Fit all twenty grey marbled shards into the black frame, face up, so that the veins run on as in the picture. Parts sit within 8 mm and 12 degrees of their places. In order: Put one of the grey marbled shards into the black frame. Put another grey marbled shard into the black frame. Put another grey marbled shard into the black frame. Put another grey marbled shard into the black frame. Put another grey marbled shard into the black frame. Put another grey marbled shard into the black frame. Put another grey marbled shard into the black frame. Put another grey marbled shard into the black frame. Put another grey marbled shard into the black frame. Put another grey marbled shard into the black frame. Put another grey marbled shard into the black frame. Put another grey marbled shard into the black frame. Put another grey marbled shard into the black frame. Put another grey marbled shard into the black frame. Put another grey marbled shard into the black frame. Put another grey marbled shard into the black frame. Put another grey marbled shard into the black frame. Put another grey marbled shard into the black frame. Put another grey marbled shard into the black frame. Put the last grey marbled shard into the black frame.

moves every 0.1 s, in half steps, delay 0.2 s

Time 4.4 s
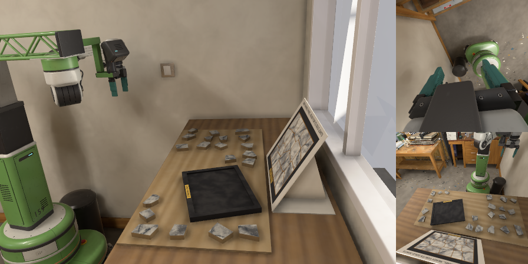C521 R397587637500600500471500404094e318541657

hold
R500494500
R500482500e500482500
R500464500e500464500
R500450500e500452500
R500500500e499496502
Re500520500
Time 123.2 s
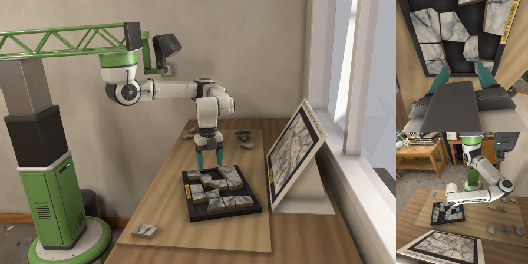C521 R507637519500600500405500468067e500579602

R558500622502498501500e427486584
R559500621502496501500e429496572
R558500620e430508561
R558498620500498500500e436506550
R558500620500498500500
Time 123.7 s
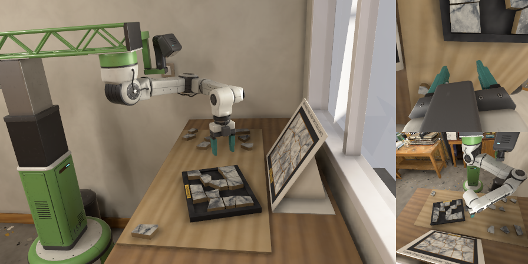C521 R523637551500600500406500466067e481578622

R559500621
R559500621501498498500
R559502621501496498500
R558506620
R557510617
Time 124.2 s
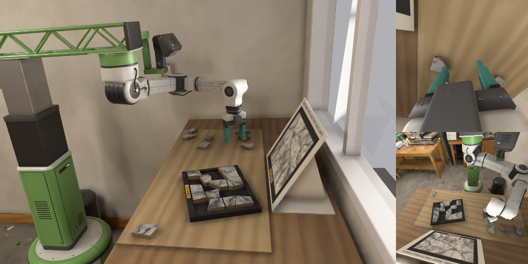C521 R538637582500600499407499464067e470578630

R553510611501498498500
R545508591
R535506568503498499500e512492495
R522504541
R512500520
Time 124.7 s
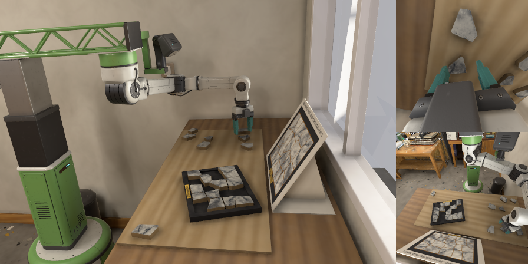C521 R550640608500600499407500462067e470578630

R505498507
hold
hold
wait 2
R500508500
R501518498
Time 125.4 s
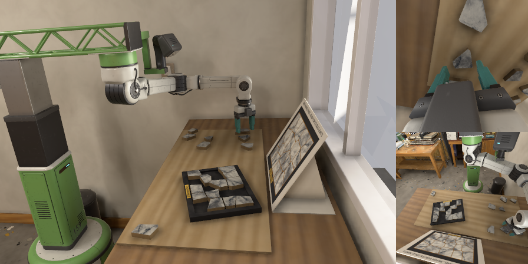C521 R551640611500600500407500462067e471577630

R499528497
R498532499
R500530500
R500522500
R501512498498500499500
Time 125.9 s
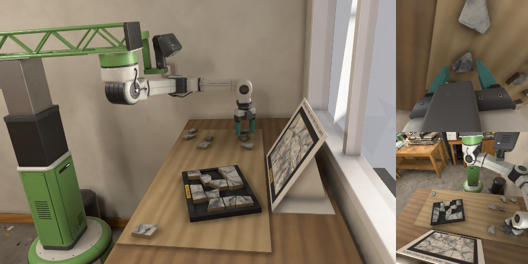C521 R551646611500600500407500462067e471581629

R500506500
hold
R498500499
hold
hold
hold
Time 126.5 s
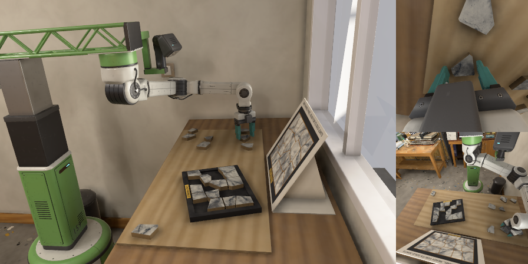C521 R551648611500600500407500462067e471583629

R500498500500500500460
R500498500500500500460
R500500500500500500460
hold
R500500500500500500460
R500498500500500500460
R500498500500500500490
R500498500500500500490
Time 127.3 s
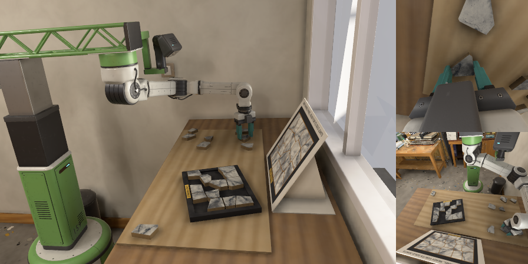C521 R551648611500600499408500462053e471583629

R498488499500500500490
R498468499
R497452496e502470505
R497448492500498500500e503476504
R488456471500490500500
R475470440500478500500
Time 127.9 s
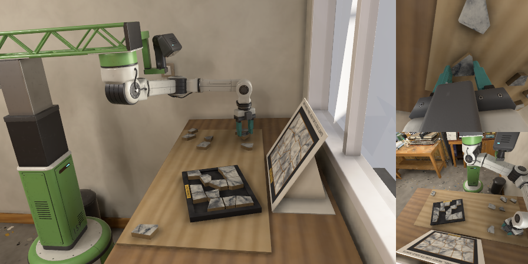C521 R551642611500600500408500462053e471578630

R463482411502468501500
R456492389499462502500
R451498378499458502500e512514490
R448500374499456502500e518514487
R447500376499456502500e529514479
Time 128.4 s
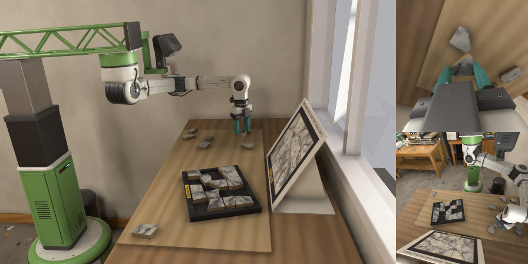C521 R543636590500600500420500441053e471580629

R450500375499456502500e537518472
R450498375500456500500e546518463
R450498375500456500500e552518457
R449500377498456499500e554524447
R449500377497456501500e559522438
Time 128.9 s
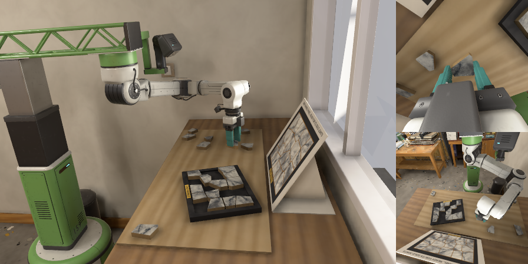C521 R530636558500600501448501414053e481584621

R449500377499456502500e564520427
R449500377499456502500e569506419
R450500375500456500500e569504410
R450500375500456500500e567496404
R449504377500456500500e565484396
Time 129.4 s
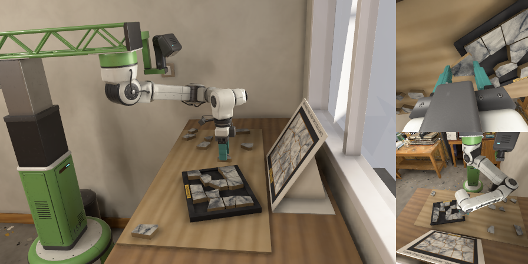C521 R517636526500600500485500401053e498587602

R450506382498458499500e553494392
R457506395498462499500e539510399
R465506415497470501500e525514416
R476502442499478502500e515510440
R487500469500488500500
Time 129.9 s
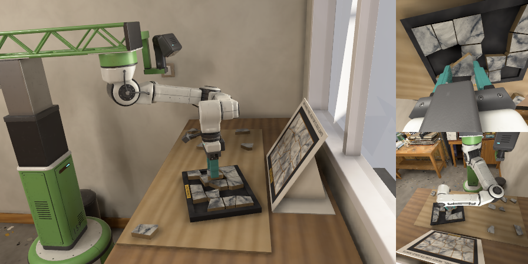C521 R505637496500600500521500402053e511587576

R494500486500494500500
hold
hold
hold
hold
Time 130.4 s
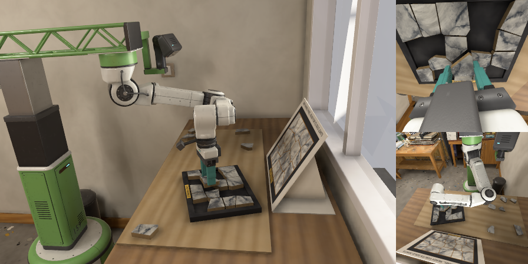C521 R503638490500600500529500404053e512588571

hold
R500504500
R500508500499500497500
R500512500
R497514501
R498516499
R500516500
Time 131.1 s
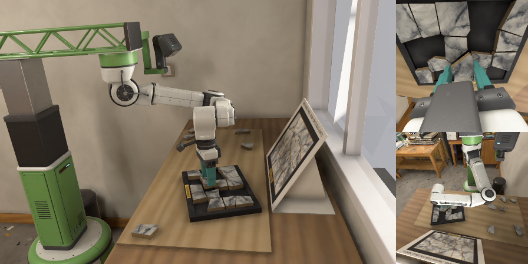C521 R503640490501600500529500404053e511590571

R500514500
R500510500
R500506500
hold
hold
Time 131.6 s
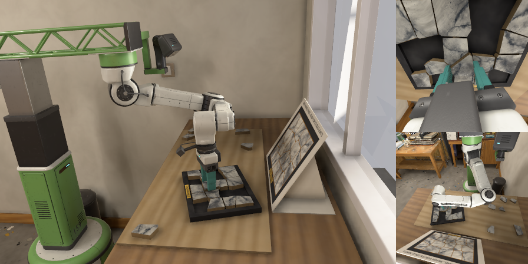C521 R503643490501600500529500404053e511592572

R500500500
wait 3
R498498499500500500510
R498498499500500500507
hold
R500500500
hold
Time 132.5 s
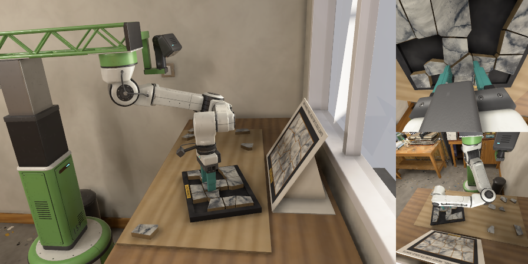C521 R502644490501600500529500404061e511592572

hold
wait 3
R500488500500500500512
R499478502
R502472505500498500500
R506474514500496500500
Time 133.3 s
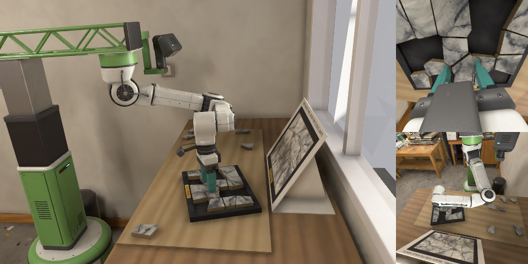C521 R503642490501600500529500404060e511591572

R520480540500488500500e493484544
R533488567500480500500
R545494591502472501500
R551496603502468501500
R554498609500468500500e452496597
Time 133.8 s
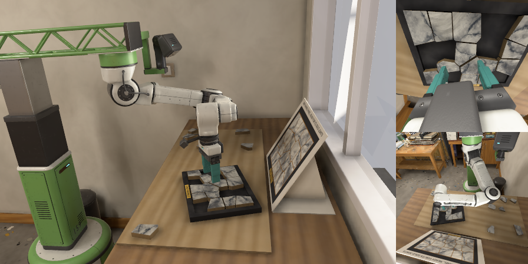C521 R508637500501600500539499408072e507588584

R554500609500468500500e449492595
R554500609500466500500e446492587
R554500609500466500500
R554498609500468500500
R555500607500468500500
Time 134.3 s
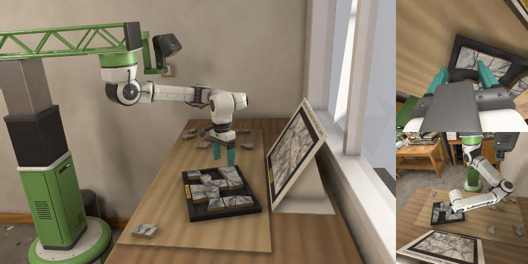C521 R521637528500600500564500423072e494588608

R555500607500466500500e455490549
R554500609500466500500
R554502609500468500500
R555506607500468500500
R552508604503468499500e476494521
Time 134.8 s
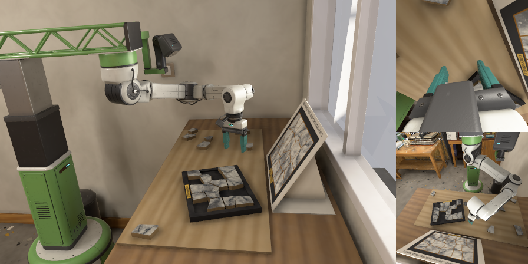C521 R535637556500600499584500446072e481587620

R550510600503470499500e482488518
R542510585501474498500
R532506564500480500500
R519502537500488500500
R509500518
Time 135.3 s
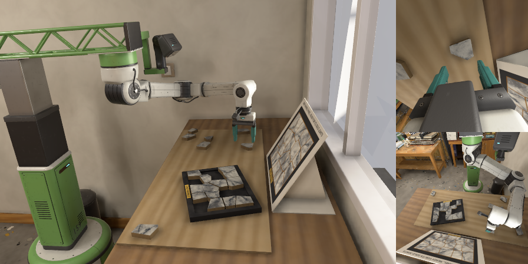C521 R548640581500600500595500469072e477586624

R504500506501498498500
hold
hold
hold
hold
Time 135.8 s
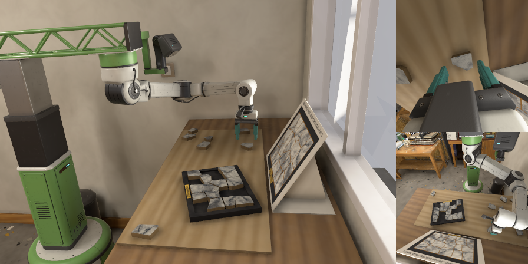C521 R550640585500600500596500473072e477586624

R498508499
R498518499
R500528500
R500532500
R499530497
R500524500
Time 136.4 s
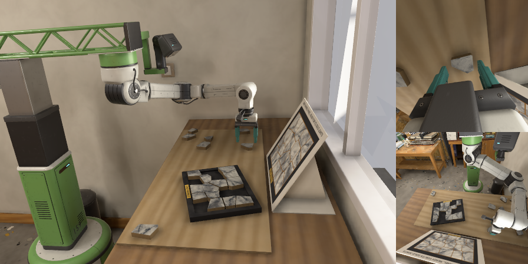C521 R550645585500600500596500473072e476589623

R500514500
R500508500
hold
hold
hold
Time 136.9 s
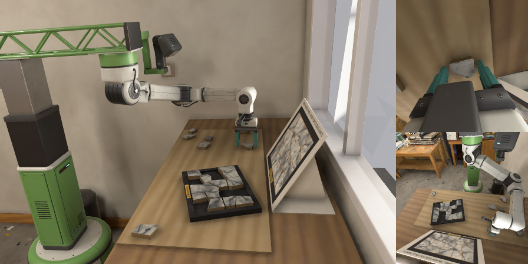C521 R550649585500600500596500473072e476591623

R498498499500500500460
R498498499500500500460
R500498500500500500460
hold
R500500500
R500500500500500500460
R500500500500500500490
R500500500500500500490
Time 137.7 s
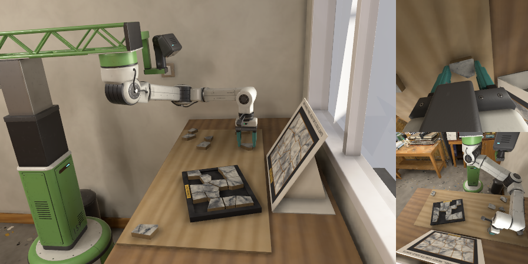C521 R550649585500600500596500473057e476591623

R498488499500500500490e503486504
R498468499
R498454499
R496450494500502500500
R484458474500512500500
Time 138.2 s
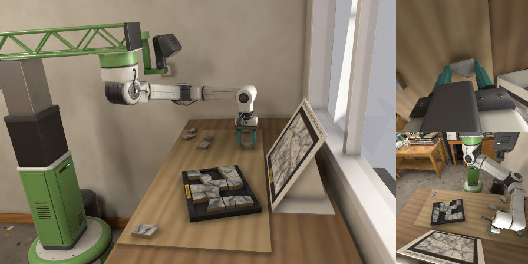C521 R550645585500600500596500473056e477587624

R469468450500522500500
R454482427500532500500e506492496
R446490409499538502500e511498492
R439496401499542502500e519502485
R438500398500544500500e524506479
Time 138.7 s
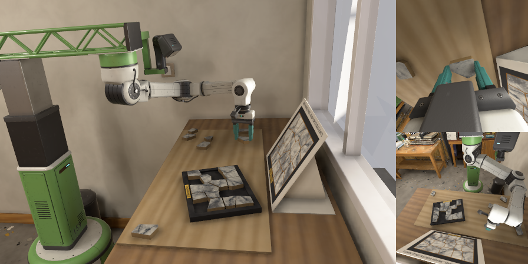C521 R542637573501600500590500457056e478585624

R438500398500544500500e529506474
R438500398499544502500e534508468
R439500401499544502500e541506460
R439502401500544500500e546504454
R439504401500544500500e549504449
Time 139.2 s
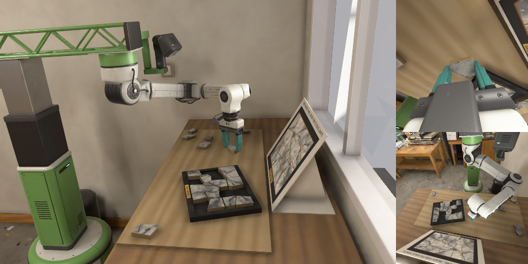C521 R527636547500600500566500425056e486586616

R440506402499542502500
R448506413499536502500
R457506431500530500500
R470502453498520499500
R482500473498512499500
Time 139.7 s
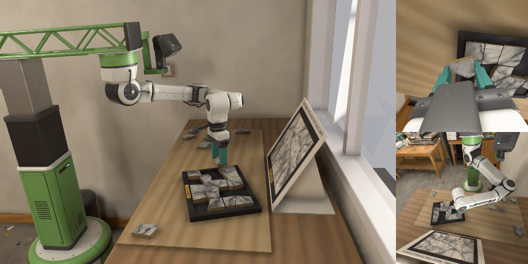C521 R512638522500600500536500407056e498588602

R493500487
hold
hold
hold
hold
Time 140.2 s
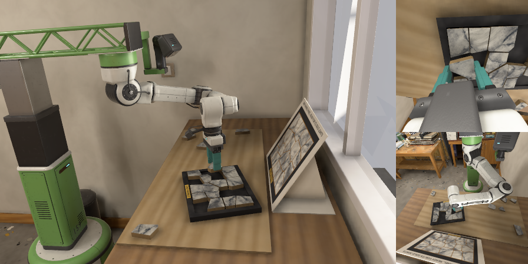C521 R509638517500600500528500404056e500589599

hold
R500504500
R500508500
R500514500
R500518500
R500520500
R500518500e497504501
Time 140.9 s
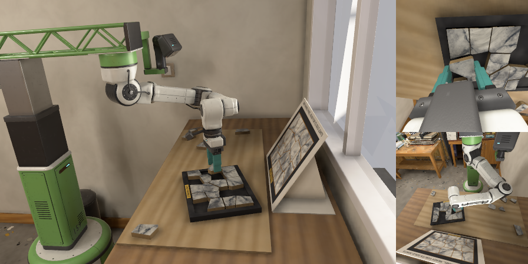C521 R509641517500600500528500404056e499590599

R500516500
R500514500
R500510500
hold
hold
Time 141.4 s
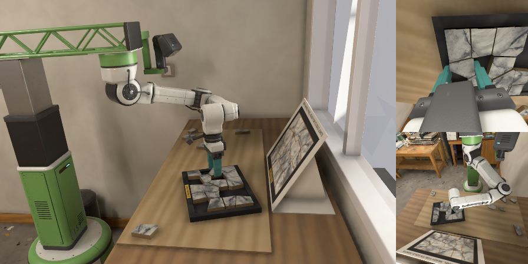C521 R509645517500600500528500404056e498592599

R500500500502500501510
R500500500502500501507
hold
hold
hold
hold
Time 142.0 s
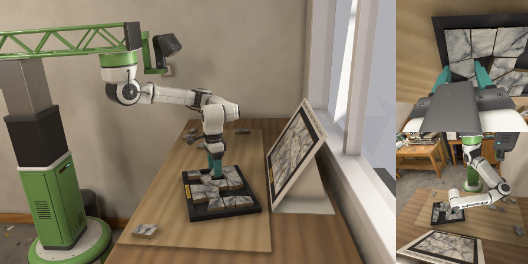C521 R509645517500600501528501404064e499592599

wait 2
R500486500500500500526
R499472502500502500500
R502466505500504500500
R505468516499508502500
R516476544500522500500
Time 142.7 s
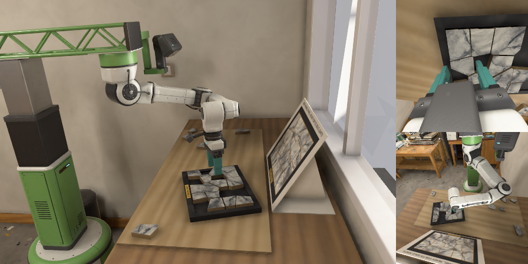C521 R509641518500600500527500404074e499590599

R528482573500538500500e463472562
R537490598500552500500e446470578
R542496614500560500500e434468585
R544500620500564500500e427476581
R543500621500564500500e429478567
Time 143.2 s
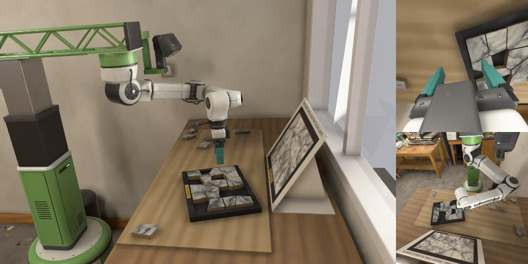C521 R517637537500600500492500400089e489583615

R544500620500564500500e435476556
R544500620500564500500e439478549
R544498620501566498500e444488539
R544498620501566498500e450496531
R544498620501564498500
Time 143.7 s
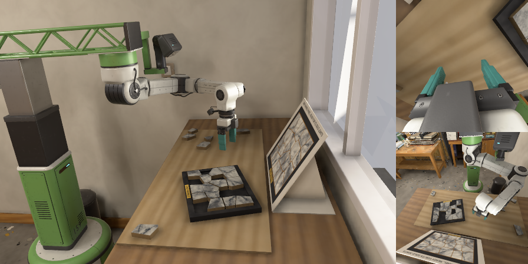C521 R528637569500600500439500421089e472578629

R544500620500564500500e469504516
R544500620500564500500e478498511
R544502620501566498500e485500508
R544502620501566498500e494498504
R545504618503564499500e504504497
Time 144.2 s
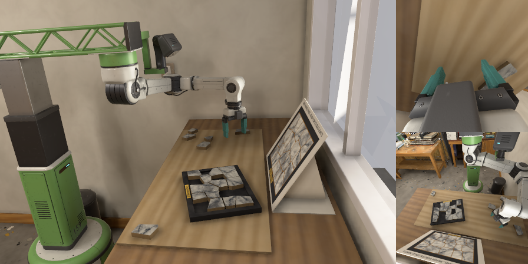C521 R539637600500600499406499466089e464578634

R544508615503562499500e515504492
R542512610501560498500e522504489
R536512591501552498500e524498488
R528508568501540498500e522496489
R517504540503524499500e515494492
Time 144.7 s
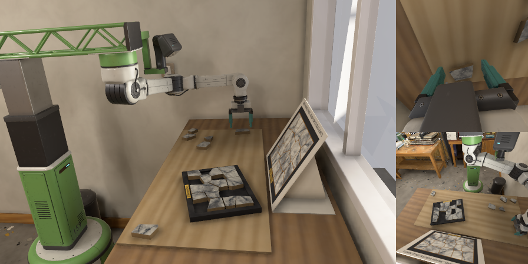C521 R550639629500600499402500518089e467578632

R510500521503512499500
hold
R502498501500502500500
hold
hold
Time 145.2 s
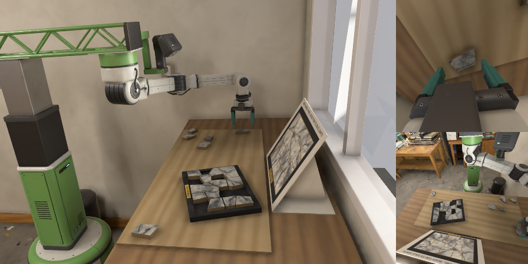C521 R552640635500600500405500530089e470578630

hold
R500508500
R501518498
R499528497
R499532497
R498530499
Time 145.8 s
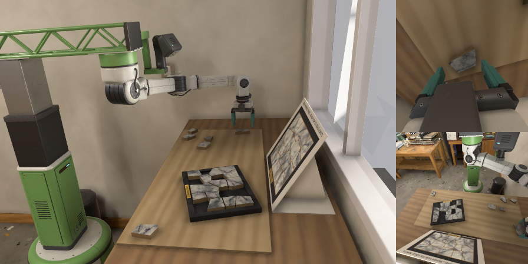C521 R552643635500600500405500530089e470579630

R500522500
R500512500
R500506500
hold
hold
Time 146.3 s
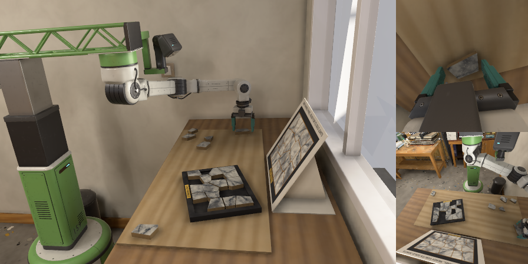C521 R552648635500600500405500530089e470582629

hold
R500500500500500500460
R500500500500500500460
R500500500500500500460
hold
R500498500500500500460
R498498499500500500460
R498498499500500500490
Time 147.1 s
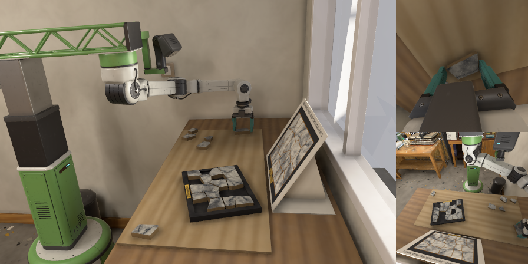C521 R552648635500600500405500530075e470582629

R500500500500500500490
R500488500500500500490
R500468500
R499452497
R498450490500496500500
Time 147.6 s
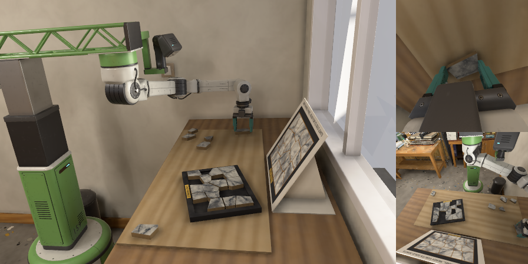C521 R552647635500600500405500530074e470581630

R494456468500490500500e494476508
R490468436500480500500e492486507
R486480405500470500500e491498504
R484490384500464500500e498508499
R479496375499460502500e507508495
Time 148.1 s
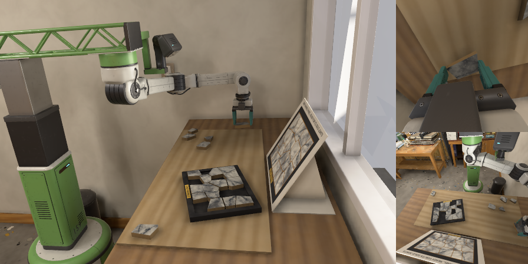C521 R551637625500600500402500520074e468577631

R479500370499460502500e517512489
R479500370497460501500e524514483
R480500368498458499500e532514478
R479500370500458500500e540516471
R479500370499458502500e548514464
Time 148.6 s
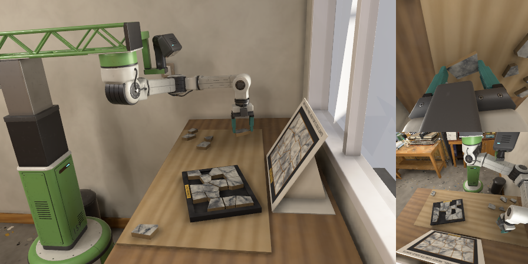C521 R546636593500600500401500485074e473580628

R481498371499458502500e550514460
R481498371500458500500e552514455
R481500371500460500500e556514448
R479500370498460499500e559516438
R479500370498458499500e560514432
